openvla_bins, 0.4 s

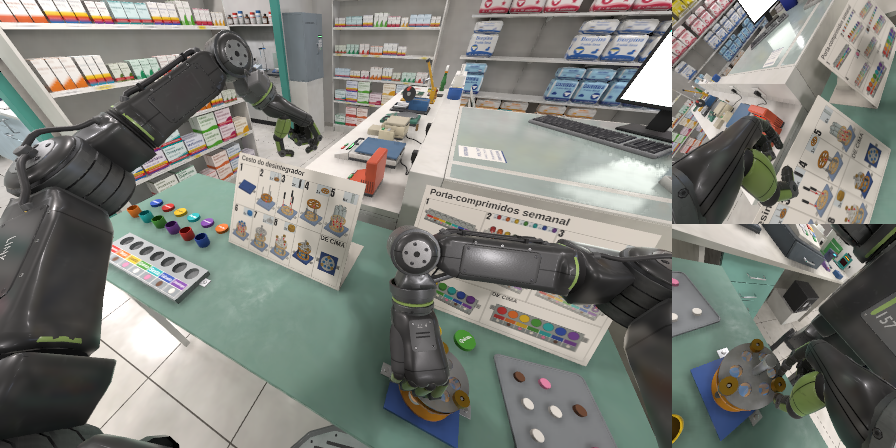R 133 251 379, 0 75 66, 8 66 -75, 15, tips 11 27 124, 20 68 125, 7 45 69, -10 42 61, -22 41 56. L -88 -167 546, 1 76 65, -87 32 -37, 16, tips 17 -25 107, 17 -69 108, 7 -44 74, -10 -41 66, -21 -39 60. Base. Camera 553, 0 -76 -65

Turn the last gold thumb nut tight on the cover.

128 128 128 128 128 128 0 128 137 127 129 119 127 128 128 128 128 128 128 128 128 128 128 128 128 128 128 128 44 128 128 128 128 128 128 128 128 128 128 128 128 128 128 128 128 128 128
